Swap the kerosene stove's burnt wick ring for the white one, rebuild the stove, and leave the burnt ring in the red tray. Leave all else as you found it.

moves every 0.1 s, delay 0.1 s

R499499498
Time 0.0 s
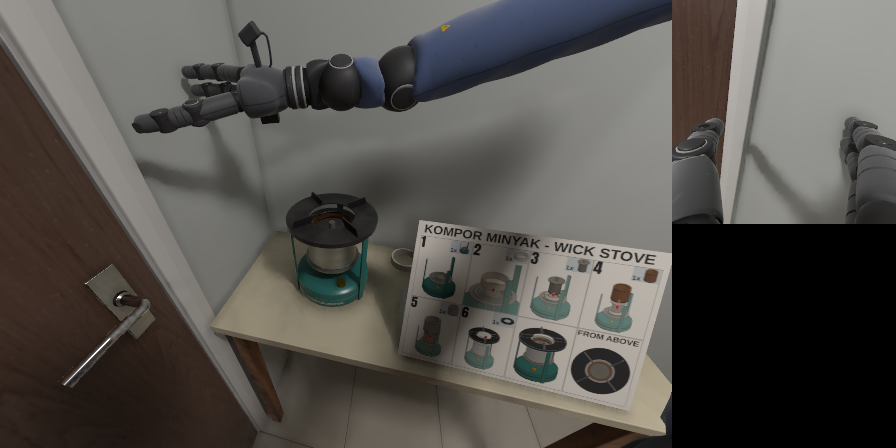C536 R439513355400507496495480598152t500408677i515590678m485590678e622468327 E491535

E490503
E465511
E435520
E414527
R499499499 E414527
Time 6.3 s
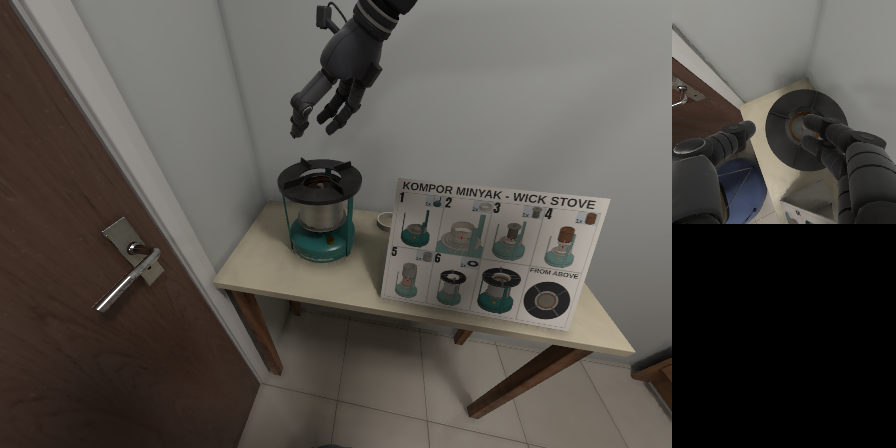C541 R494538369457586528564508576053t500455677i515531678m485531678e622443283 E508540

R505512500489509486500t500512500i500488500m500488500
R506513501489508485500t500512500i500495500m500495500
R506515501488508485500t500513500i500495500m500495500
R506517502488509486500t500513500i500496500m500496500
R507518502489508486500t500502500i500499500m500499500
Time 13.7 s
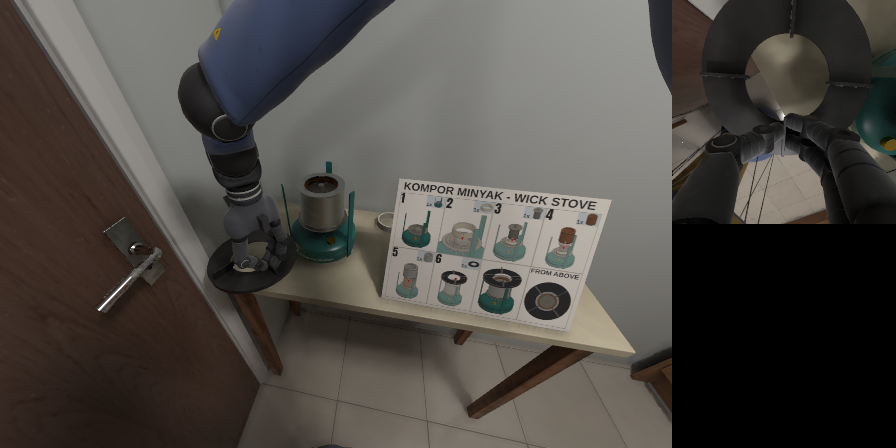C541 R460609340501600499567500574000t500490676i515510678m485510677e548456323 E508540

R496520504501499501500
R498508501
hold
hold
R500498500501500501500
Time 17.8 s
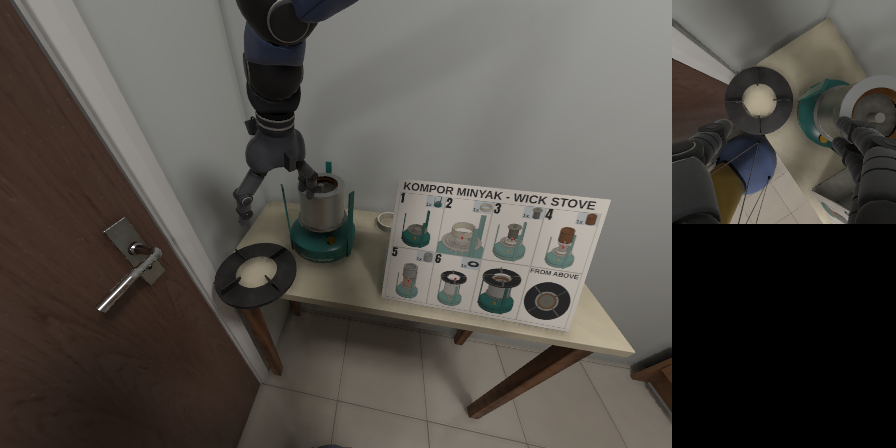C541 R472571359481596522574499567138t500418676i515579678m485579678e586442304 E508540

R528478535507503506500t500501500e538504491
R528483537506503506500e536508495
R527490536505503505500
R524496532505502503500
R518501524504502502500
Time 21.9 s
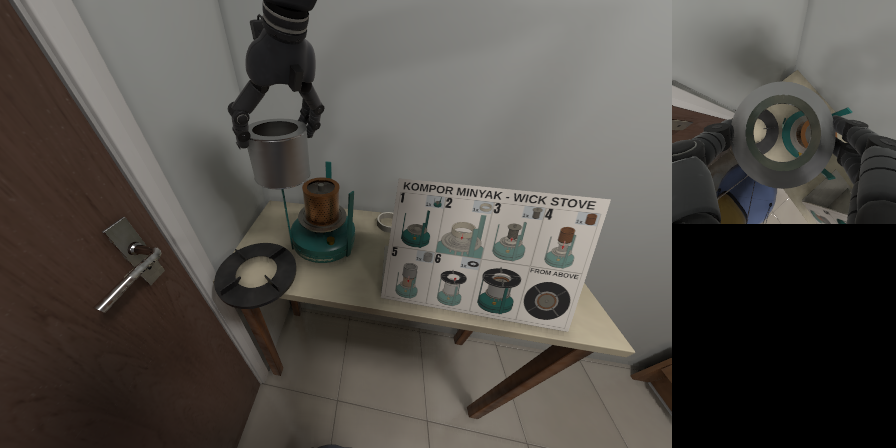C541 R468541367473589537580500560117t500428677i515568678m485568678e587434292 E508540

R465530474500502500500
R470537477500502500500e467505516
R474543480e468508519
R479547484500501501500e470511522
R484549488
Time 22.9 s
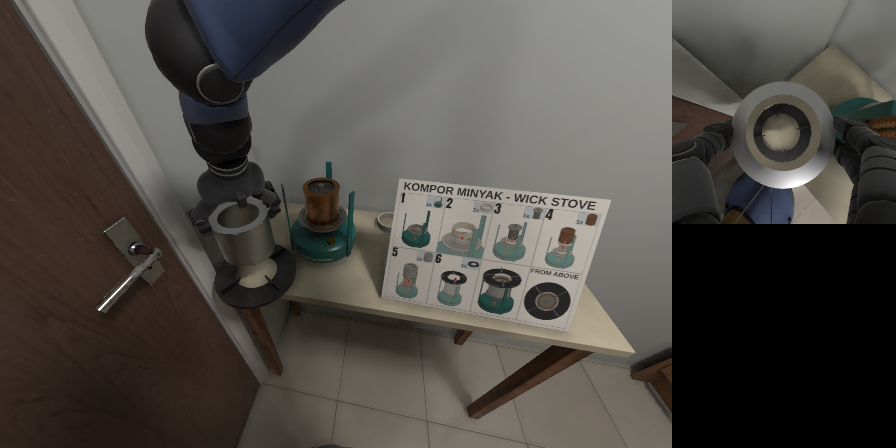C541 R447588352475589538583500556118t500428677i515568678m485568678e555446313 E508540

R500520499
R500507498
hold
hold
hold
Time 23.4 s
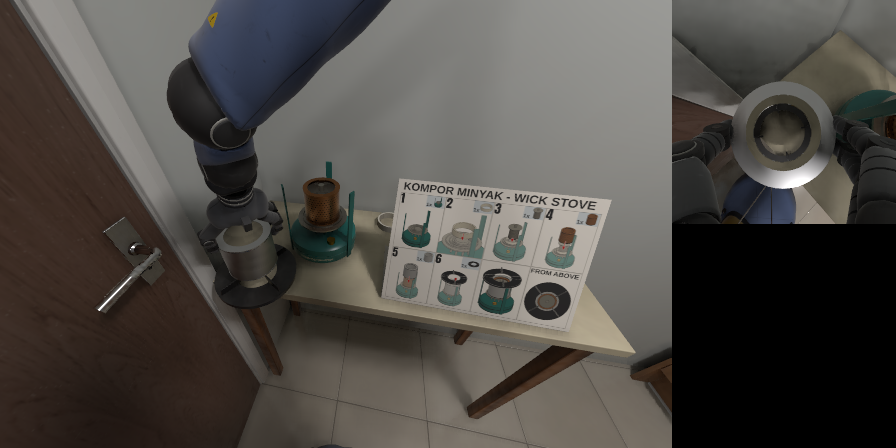C541 R447595352475589538583500555118t500428677i515568678m485568678e553449316 E508540

R498505499
R497511497
R497512497
R498508499t500523502i500480501m500481501
R500505499t500508501i500493501m500494501
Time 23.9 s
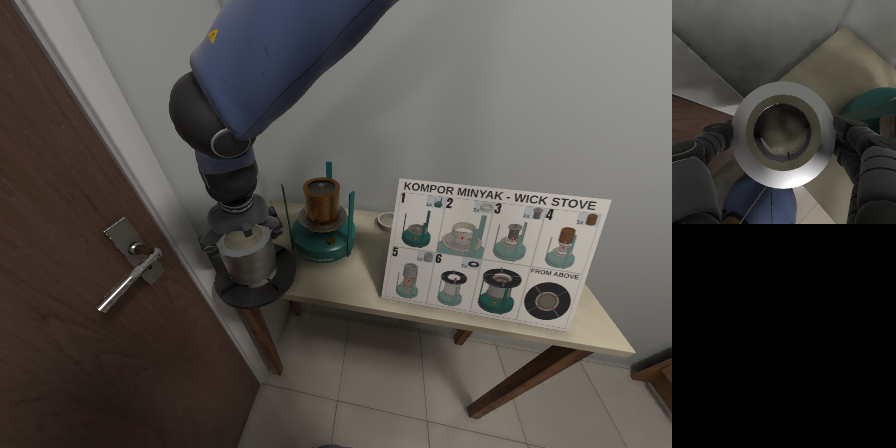C541 R446600351475589538583500555118t500428677i515568678m485568678e551451318 E508540

Rt500499500i500501500m500501500
Rt500499500i500502500m500502500
Rt500498500i500503500m500503500
R499500499t500497500i500504500m500504500
Rt500493500i500508500m500508500
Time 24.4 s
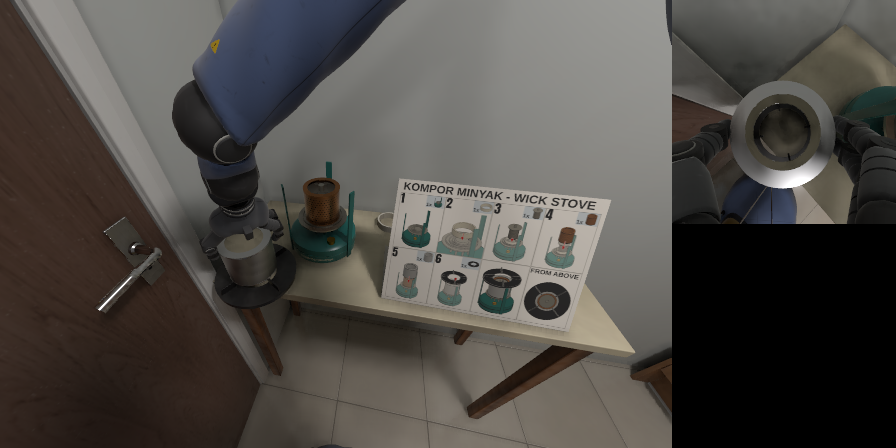C541 R447601351475589538583500555125t500424677i515571678m485571678e551452319 E508540

Rt500495500
Rt500498500
Rt500501500
hold
Rt500501500
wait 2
R499486499
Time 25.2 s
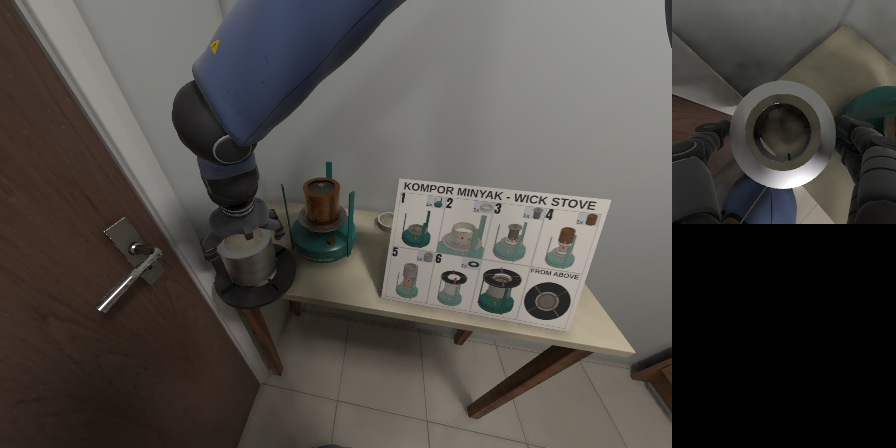C541 R447601351475589538583500555136t500420677i515578678m485578678e551452319 E508540

R500472499t500504500i500497500m500497500e511486486
R502464497t500512500i500489500m500489500e516482481
R506463497500501500500i500489500e520483481
R516461501t500503501i500501500m500501500e532484481
R527459507500502500500t500504502i500497501m500497501e542485480
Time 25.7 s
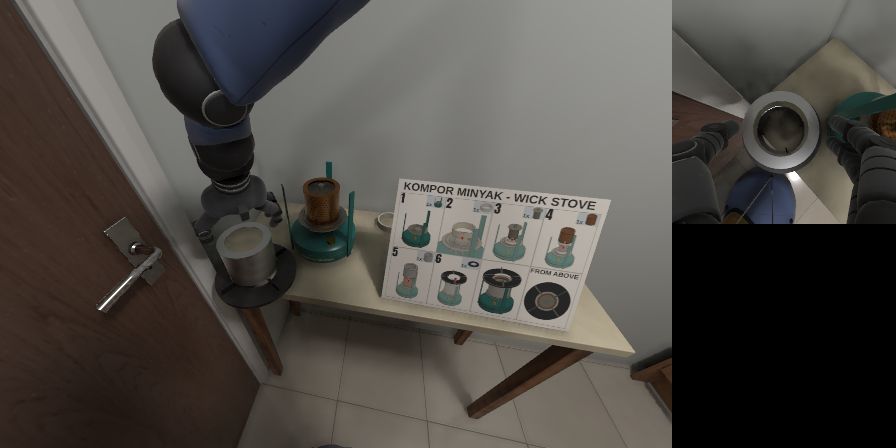C541 R450584351475589538584500555117t500430677i515569679m485570679e560443309 E508540

R536462515500502500500t500496500i500497500m500497500e548489482
R541469521500502500500t500501499i500497499m500497499e549494486
R543476526500502500500t500502499i500498499m500498499e547499490
R543481529500503499500t500507500i500496500m500497500e544503492
R543485532500503499500t500518501i500486501m500487501e540506495
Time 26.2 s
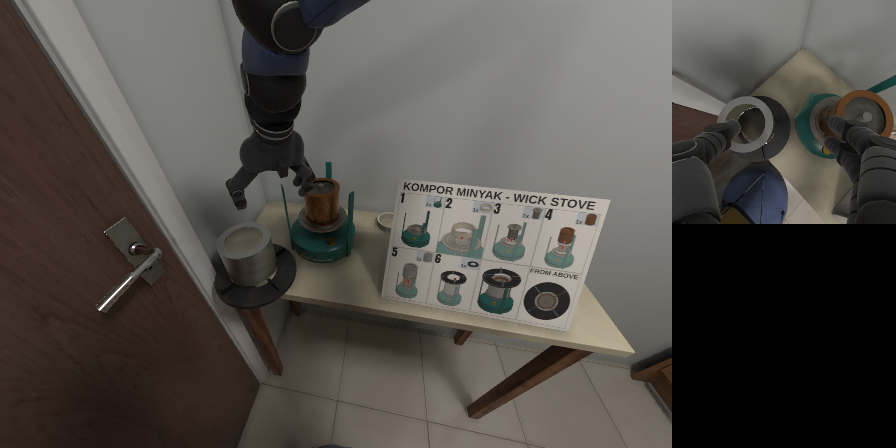C541 R471569363476589539586500551112t500432677i515566678m485567678e585440302 E508540

R542489534500503499500t500501500i500498500m500498500e537507496
R538491535i500503499m500502499e531508499
R533493534500502500500t500492499i500507499m500506499e526509501
R523495528
R513498520
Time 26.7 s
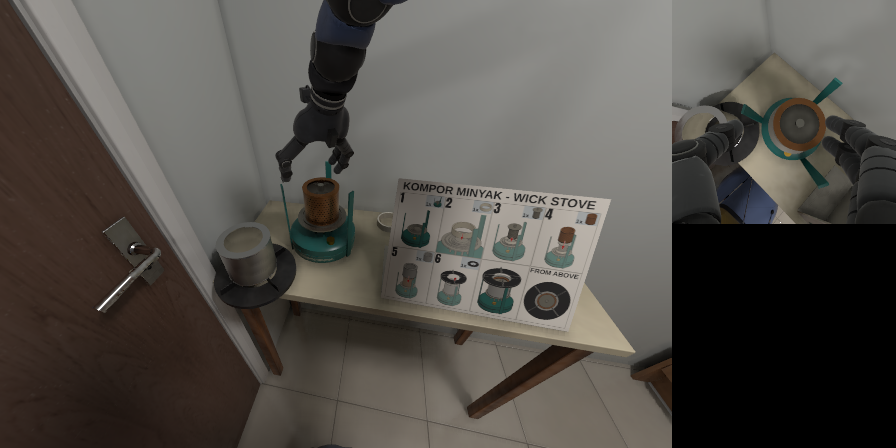C541 R490565380477589539587501549109t500434677i515565678m485565678e600444301 E508540

R504498514501501499500
R500498509
hold
hold
R499499499
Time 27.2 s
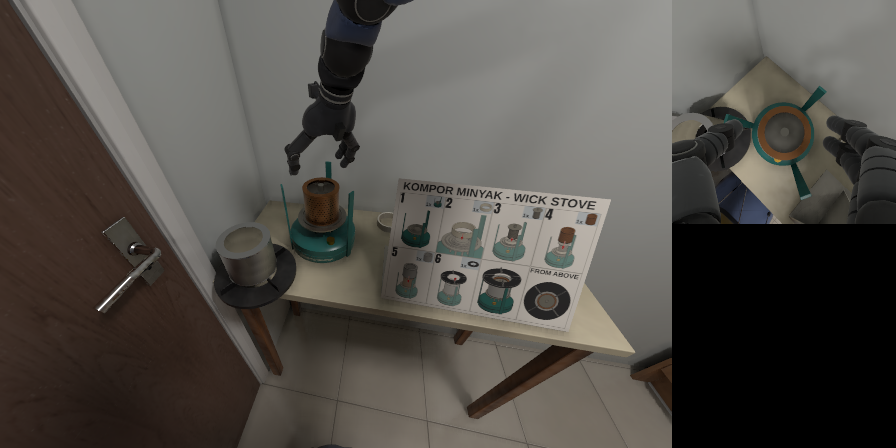C541 R492565385478589540588500548109t500433677i515566678m485565678e600445302 E508540

hold
hold
R499511499
R499524499
R499535499e497514519
R499537499e496514519
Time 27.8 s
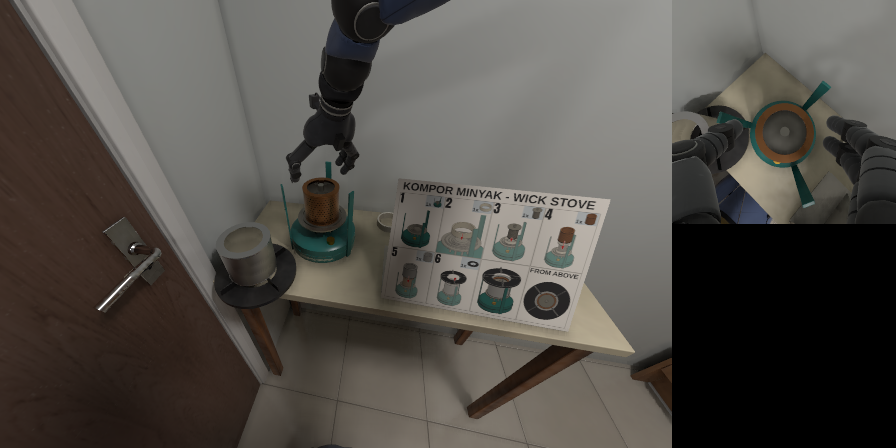C541 R492573385478589540588500548110t500433677i515566678m485565678e599448307 E508540

R499531498e497513517
R499520499t500506500i500495500m500495500
R499510498t500514500i500487500m500487500
R499504498i500487500
R499501499t500507499i500494500m500499500
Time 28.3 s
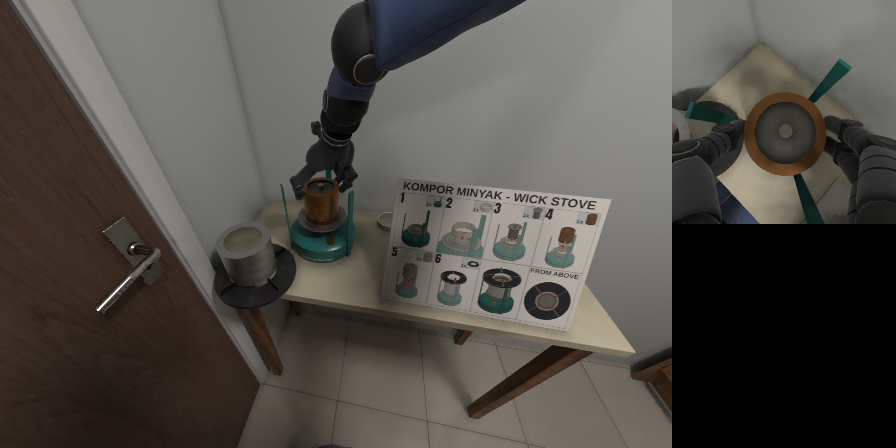C541 R492584384478589540588500548094t500441677i515558678m485559678e598452312 E508540

R499500499t500499500m500496500
Rt500512500i500487500m500486500
Rt500525498i500478499m500477499
R498497499t500529497i500477499m500476499
R498487499t500533495i500474497m500473497
R499473499
R499461499e506486481
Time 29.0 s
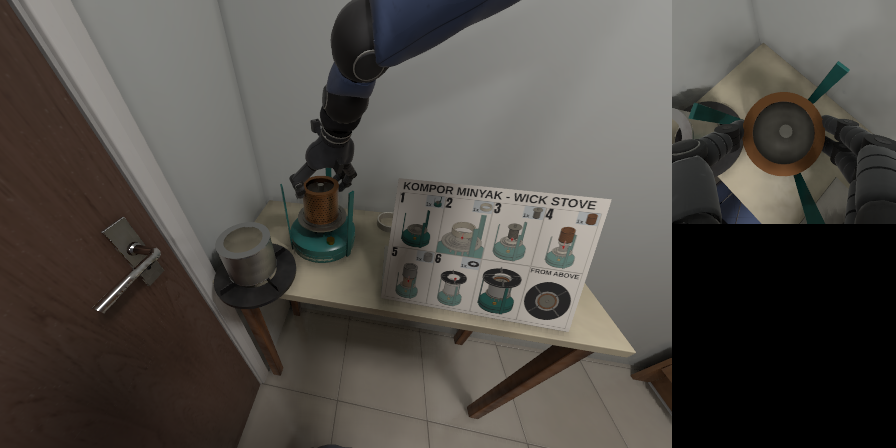C541 R492579384478589540588500548091t500442677i515555678m485556678e599450309 E508540

R499455498e505484478
R498453499e505485478
R498454500e504487480
R494458504e499489484
R487462509500499500500e492492492
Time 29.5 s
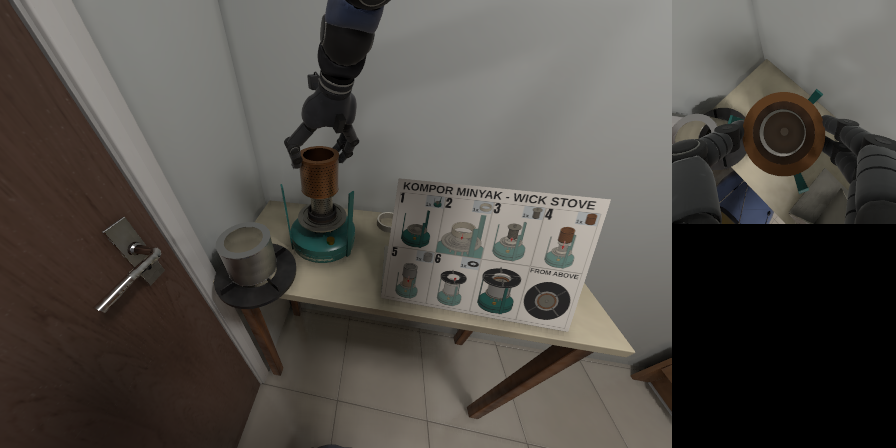C541 R491556385478589540588500548091t500442676i515555678m485556678e600442298 E508540

R473475517500497500500e480497506
R462489526500496500500e468503519
R457505530500496500500
R458515530501496500500
R462523527501495500500
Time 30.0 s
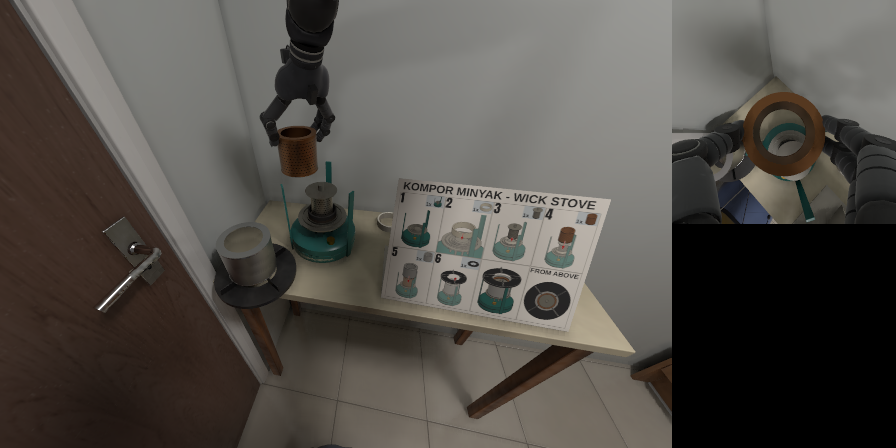C541 R474553398476589538585500553091t500442676i515555678m485556678e584444307 E508540

R465530524501494500500
R469536522501494501500
R472540519501495501500e476525531
R477545516501495501500e479526529
R480548513501495500500
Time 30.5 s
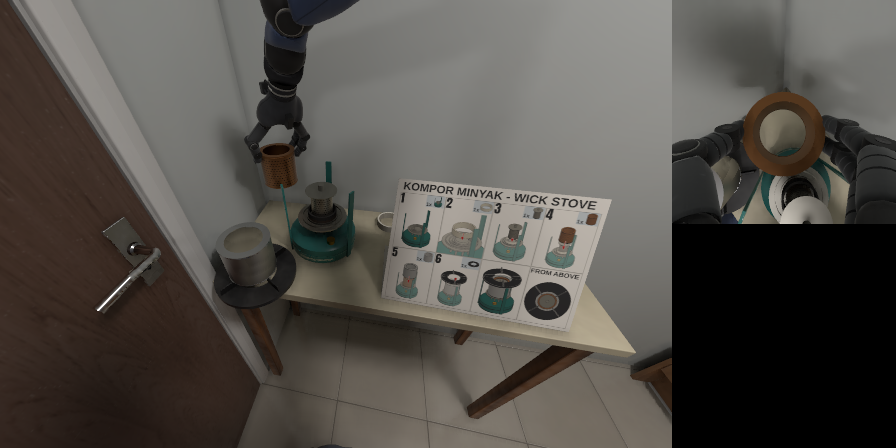C541 R458572409472589535579500561091t500442676i515555678m485556678e570456322 E508540

R485551509501495500500
R490551507501496501500
R494551504501496501500
R496547502
R498535499501498500500
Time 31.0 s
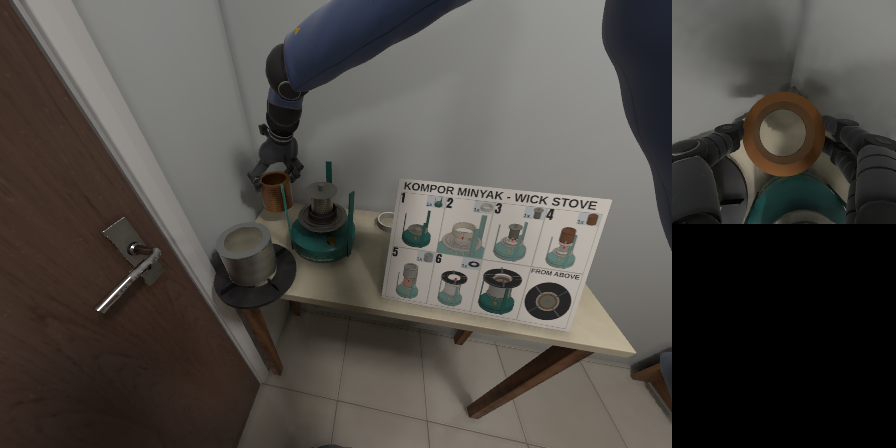C541 R453599413470589533574500567091t500442676i515555678m485556678e564470335 E508540

R499521498e498512509
R500508498e499506504
Re500504503
hold
hold
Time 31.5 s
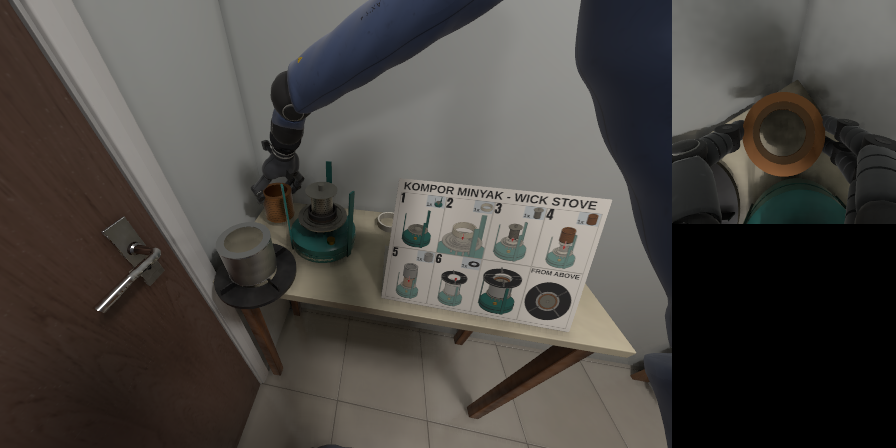C541 R453605413469589534574500568091t500442676i515555678m485556678e564473337 E508540

hold
hold
R498505499
R498511499
R498513499
R499509499t500524498i500481499m500480499
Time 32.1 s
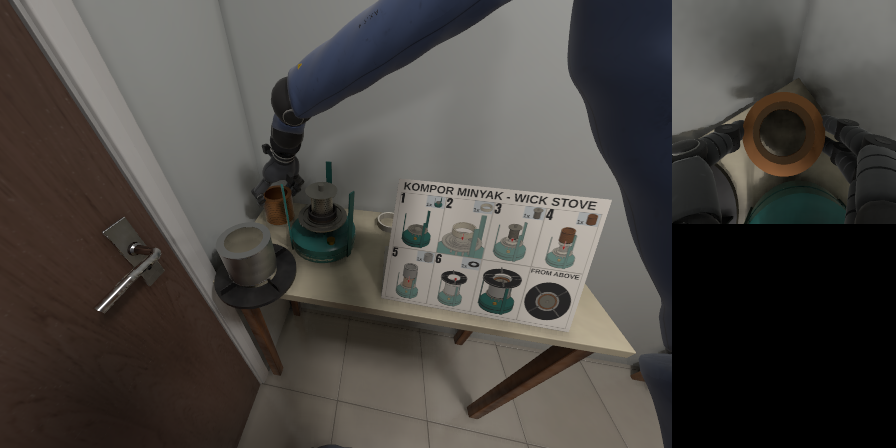C541 R453609413469589534573500568091t500442676i515555678m485556678e563475339 E508540

R499505498t500508500i500493500m500493500
Rt500499500i500501500m500501500
R499501499t500498500i500502500m500502500
Rt500497500i500503500m500503500
Rt500497500i500504500m500504500
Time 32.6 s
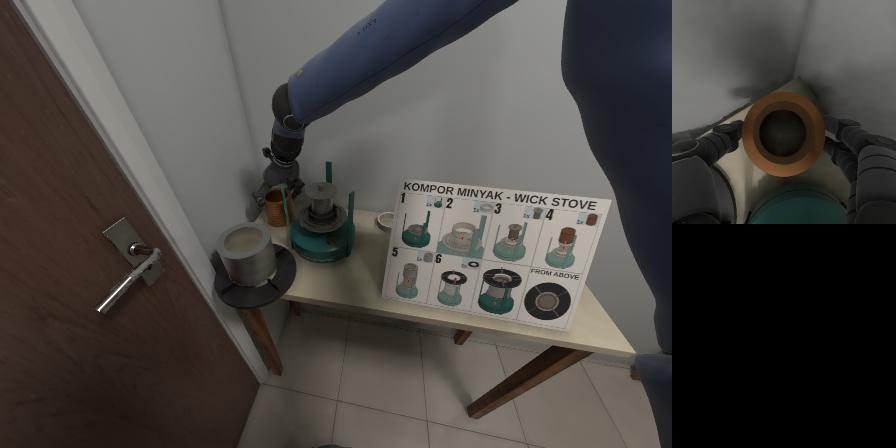C541 R453610413469589534573500568098t500438676i515558678m485559678e563476340 E508540

Rt500494500i500507500m500506500
Rt500496500
hold
hold
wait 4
R499487499
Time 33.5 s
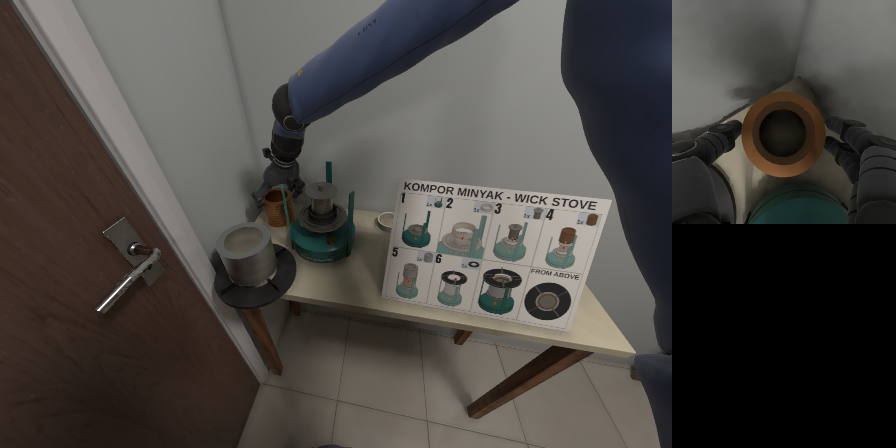C541 R453610413469589534574500568108t500434676i515564678m485564678e563476340 E508540

R500473498t500506500i500496500m500496500e503487491
R503461496499502500500i500495500m500495500e505480485
R507456493499504500500t500502500i500499500m500499500
R515456487498506499500t500506500i500497500m500497500
R523458482497508498500t500500501i500498500m500498500
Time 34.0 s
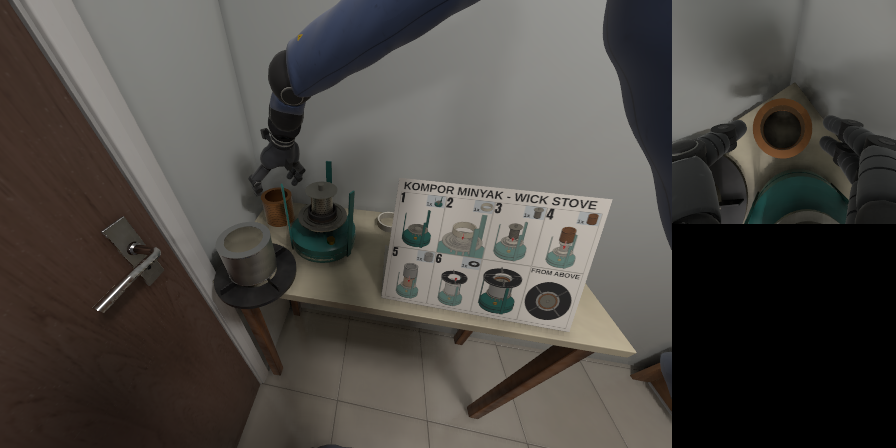C541 R457592410471589534577501564099t500439677i515561678m485561678e568465331 E508540

R527462478497510497500t500503500i500495500m500494500
R529464477497511497500t500511500i500488500m500488500
R531467475496512497500t500499500i500501500m500501500e517476475
R532468474495512498500t500496500i500504500m500504500e518477474
R533470473496512497500i500506500
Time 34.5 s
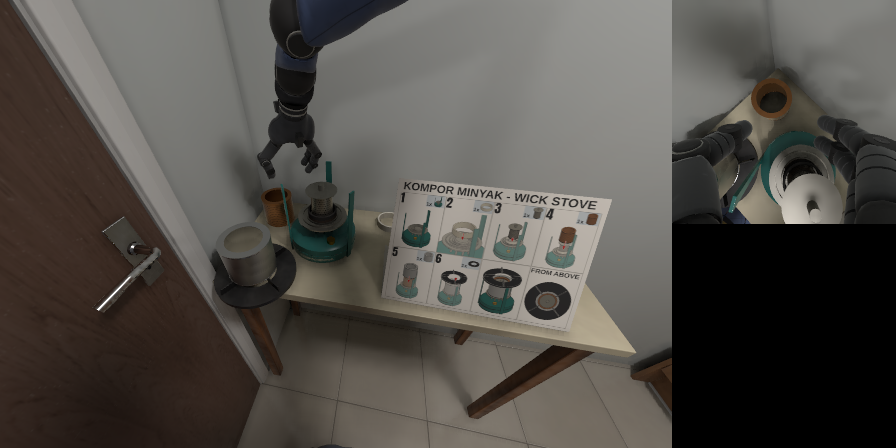C541 R473574398480592534588501547092t500442677i515557678m485556678e578451317 E508540

R534473474496511497500
R533477475496509497500
R530483477497507498500
R523490482498505498500
R515497487498503498500
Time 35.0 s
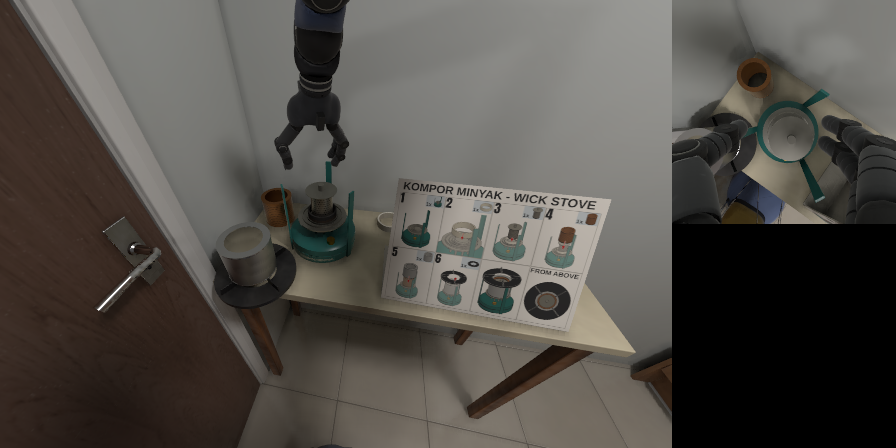C541 R489563387488594532594501534096t500440677i515559678m485558678e589444305 E508540

R508502493499502499500
R503504496
R500503498
hold
hold
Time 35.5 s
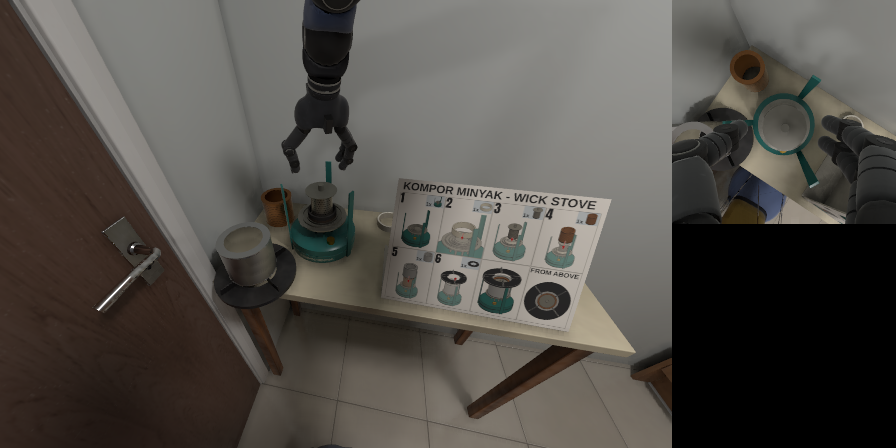C541 R492565385489594531595500532096t500440677i515559678m485558678e591444305 E508540

hold
hold
R499510499e497503506
R498523499e495508512
R498535499
R499541500
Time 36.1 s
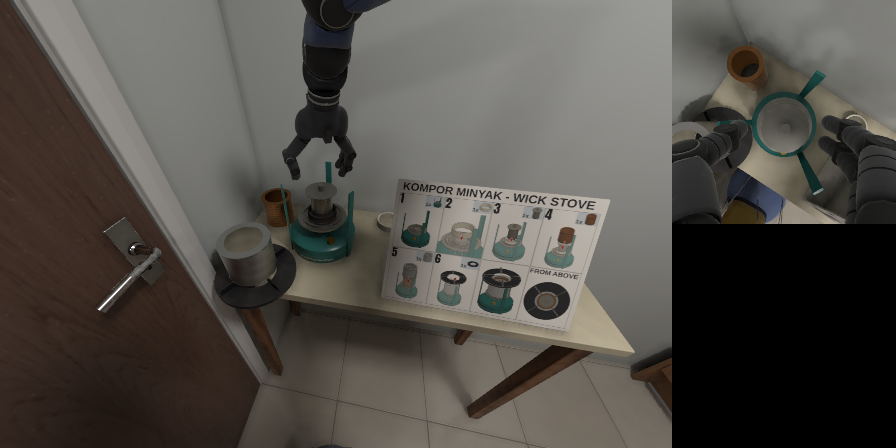C541 R491573385489594531595500532096t500440677i515559678m485558678e589447309 E508540

R500542499
R499539499500500500500t500505500i500496500m500496500e495517521
R499530498t500506500i500495500m500495500
R499520498t500509500i500492500m500491500
R499510499t500509500i500488500m500488500
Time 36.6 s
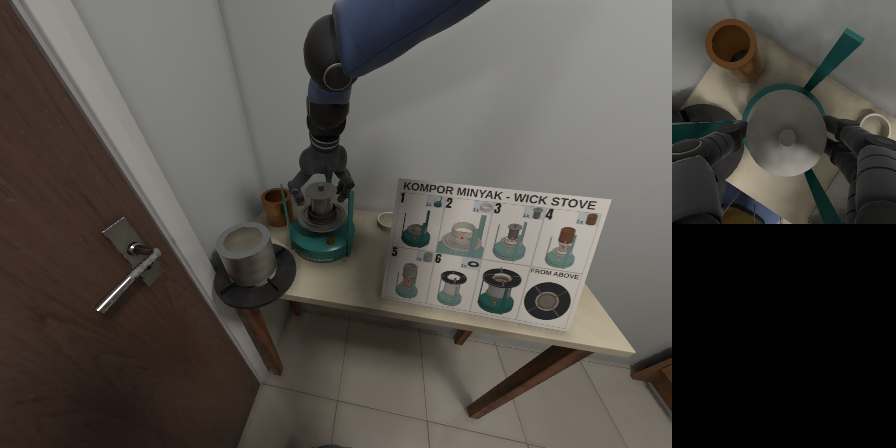C541 R492592385489594531595500532085t500446677i515554678m485553678e587454318 E508540

R499504499t500511500i500488500m500488500
Rt500511500i500488500m500488500
Rt500512500i500488500m500488500
Rt500503500i500498500m500498500
Rt500509498i500493499m500493499
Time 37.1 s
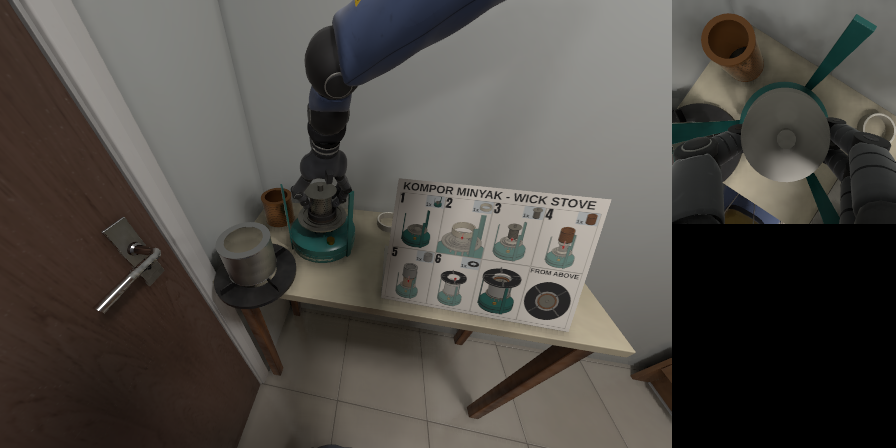C541 R492593385489594531595500532057t500460677i515539678m485539678e587455319 E508540

R499497499t500520494i500486496m500485496
R499486499t500528490i500479494m500478494
R498473499t500526492
R495468497t500529491i500477494m500475494
R491469494500499499500
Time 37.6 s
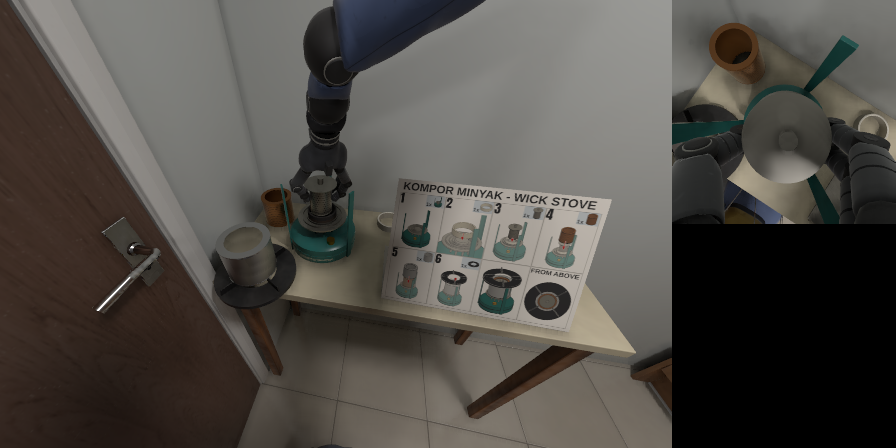C541 R491585384489594531595500532053t500463676i515538678m485538678e588451315 E508540

R484471484500496499500e495486485
R479472473500493500500e496484482
R484488459500492500500e502489486
R493507452500491500500e509496493
R504526453499489500500e515505501
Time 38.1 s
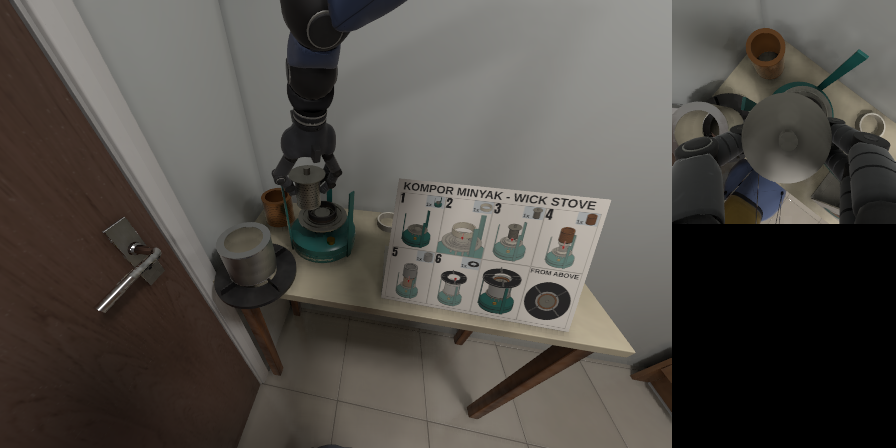C541 R484577369486594530590499543053t500463676i515538678m485538678e588445307 E508540

R510534457499488500500e518510506
R515539462499488500500e520514511
R518541465500489500500e521518514
R522542470499490500500e523521516
R526543476499490500500e525524517
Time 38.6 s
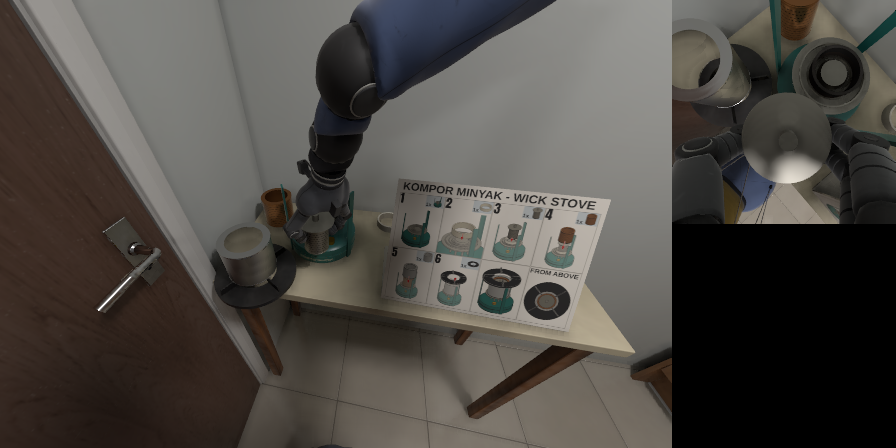C541 R492597350481594527580499560053t500463676i515538678m485538678e596452312 E508540

R528539485500492500500e528525516
R528534492500494500500e528526514
R519524497e520520511
R508514499e509512508
R501506500e503506505
